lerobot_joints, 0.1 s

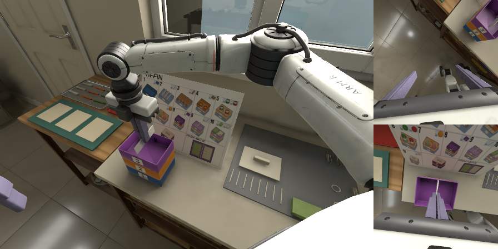R joints 96 13 -99 76 93 -86 111, 527 -54 181, 5 -6 -100, -75 -66 0, 2. L joints -29 130 41 121 -57 76 -129, 362 251 295, 0 0 -100, 0 -100 0, 128. Torso joints 391. Base. Head -24 44. Camera 145 -33 584, 66 -29 -70, -41 -91 0
{"right_j1.pos": 96.1, "right_j2.pos": 13.4, "right_j3.pos": -98.7, "right_j4.pos": 75.9, "right_j5.pos": 93.3, "right_j6.pos": -85.9, "right_j7.pos": 111.0, "right_grip.pos": 1, "left_j1.pos": -28.6, "left_j2.pos": 130.4, "left_j3.pos": 40.6, "left_j4.pos": 121.4, "left_j5.pos": -57.5, "left_j6.pos": 76.4, "left_j7.pos": -128.9, "left_grip.pos": 100, "t1.pos": 391.2, "forward.pos": 0.0, "left.pos": 0.0, "turn_left.pos": 0.0, "pan.pos": -24.0, "tilt.pos": 44.0}

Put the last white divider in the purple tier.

{"right_j1.pos": 95.7, "right_j2.pos": 13.3, "right_j3.pos": -98.8, "right_j4.pos": 76.0, "right_j5.pos": 93.0, "right_j6.pos": -85.6, "right_j7.pos": 111.1, "right_grip.pos": 0, "left_j1.pos": -28.6, "left_j2.pos": 130.4, "left_j3.pos": 40.6, "left_j4.pos": 121.3, "left_j5.pos": -57.5, "left_j6.pos": 76.4, "left_j7.pos": -128.9, "left_grip.pos": 100, "t1.pos": 391.2, "forward.pos": 0.1, "left.pos": 0.0, "turn_left.pos": 0.0, "pan.pos": -23.8, "tilt.pos": 44.0}
